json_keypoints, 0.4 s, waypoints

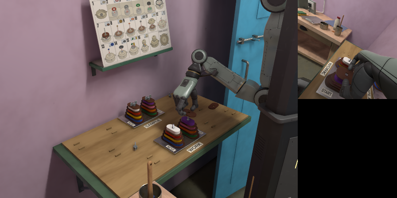R 198 281 128, -14 -8 -99, -40 91 -1, 21, tips 22 29 129, 23 83 131, 8 54 76, -14 52 67. Base. Camera -804 756 777, 85 -25 -46, -29 -96 -2
{"arm": {"points": [214.7, 290.5, 246.9, 206.7, 262.6, 128.6, 190.1, 300.1, 128.0], "thumb": [22.4, 28.6, 129.4], "index": [22.5, 83.2, 130.9], "middle": [7.9, 54.2, 76.1], "ring": [-13.5, 52.1, 67.2]}, "base": [0.0, 0.0, 0.000]}

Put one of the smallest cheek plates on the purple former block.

{"arm": {"points": [216.0, 290.5, 242.0, 204.4, 269.2, 123.7, 193.9, 293.0, 123.3], "thumb": [23.8, 42.5, 123.7], "index": [23.9, 70.8, 126.7], "middle": [7.9, 53.4, 76.6], "ring": [-13.5, 52.2, 67.3]}, "base": [0.1, 0.0, 0.000]}
